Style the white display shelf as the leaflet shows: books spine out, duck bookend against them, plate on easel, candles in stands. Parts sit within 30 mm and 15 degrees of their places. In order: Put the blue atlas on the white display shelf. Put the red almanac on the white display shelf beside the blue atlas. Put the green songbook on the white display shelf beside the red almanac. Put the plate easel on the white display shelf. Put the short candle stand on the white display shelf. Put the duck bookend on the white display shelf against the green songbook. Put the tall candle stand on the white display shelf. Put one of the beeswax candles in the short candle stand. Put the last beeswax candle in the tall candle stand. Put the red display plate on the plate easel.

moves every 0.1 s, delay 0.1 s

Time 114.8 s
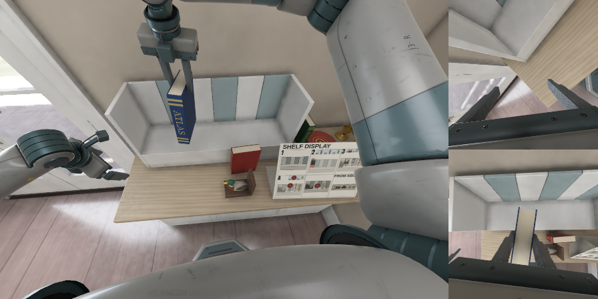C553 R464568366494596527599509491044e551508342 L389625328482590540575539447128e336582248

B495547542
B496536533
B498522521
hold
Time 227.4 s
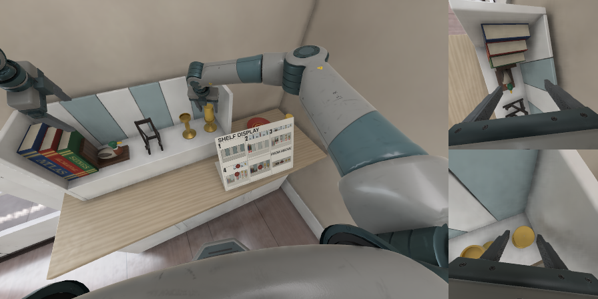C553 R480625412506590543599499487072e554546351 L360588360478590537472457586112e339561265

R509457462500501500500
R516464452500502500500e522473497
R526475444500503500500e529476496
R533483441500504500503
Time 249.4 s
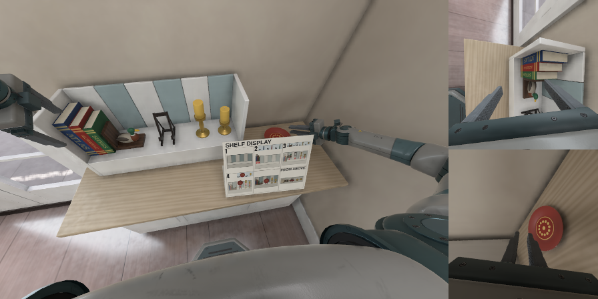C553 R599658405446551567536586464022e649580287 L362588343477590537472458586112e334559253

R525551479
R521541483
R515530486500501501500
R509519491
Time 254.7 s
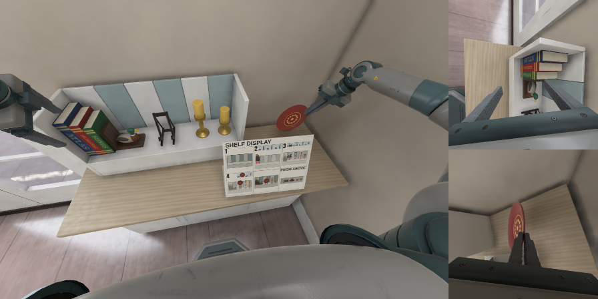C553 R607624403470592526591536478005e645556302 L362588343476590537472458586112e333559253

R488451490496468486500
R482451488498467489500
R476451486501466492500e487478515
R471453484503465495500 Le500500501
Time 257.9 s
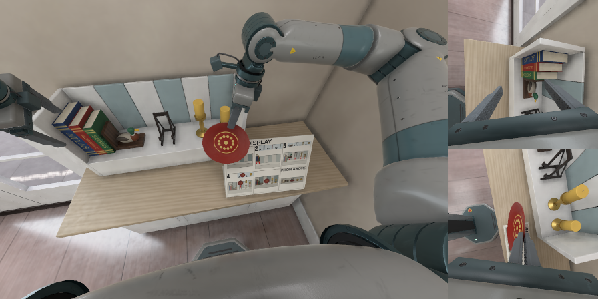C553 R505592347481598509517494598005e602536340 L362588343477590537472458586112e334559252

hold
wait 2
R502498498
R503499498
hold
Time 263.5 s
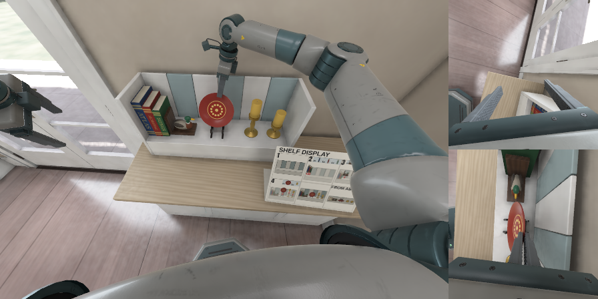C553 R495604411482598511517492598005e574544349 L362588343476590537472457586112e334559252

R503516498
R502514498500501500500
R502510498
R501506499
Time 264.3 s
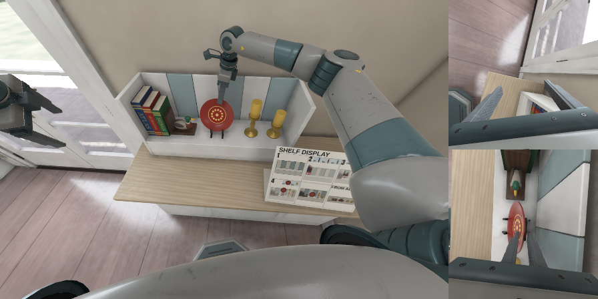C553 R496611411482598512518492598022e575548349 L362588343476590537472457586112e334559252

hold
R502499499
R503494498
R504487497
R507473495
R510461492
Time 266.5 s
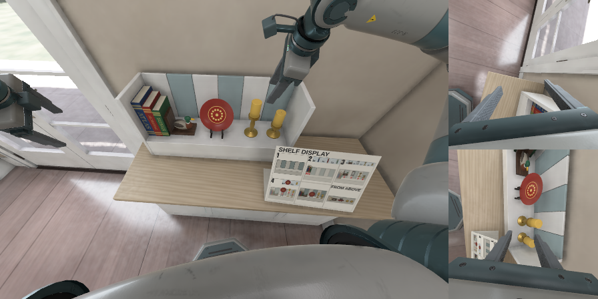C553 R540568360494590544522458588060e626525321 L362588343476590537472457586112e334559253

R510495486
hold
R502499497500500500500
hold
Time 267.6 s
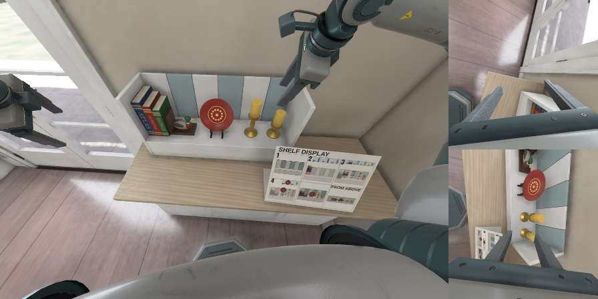C553 R544566354495590544522458588060e630524317 L362588343476590537472457586112e334559253

done
